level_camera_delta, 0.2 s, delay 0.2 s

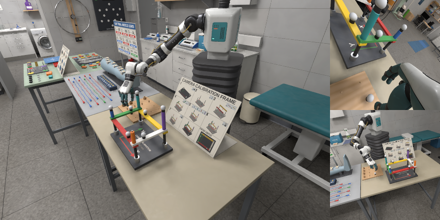R -255 554 1037, 1 100 1, -41 1 -91, 51, tips 15 14 124, 24 80 125, 6 80 125, -10 40 66, -21 39 60. Base. Camera 1466, -2 52 86, 100 4 0

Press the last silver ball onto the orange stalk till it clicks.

R502539509501500500501t500500500m500500500r500499500l500500499 B500500500
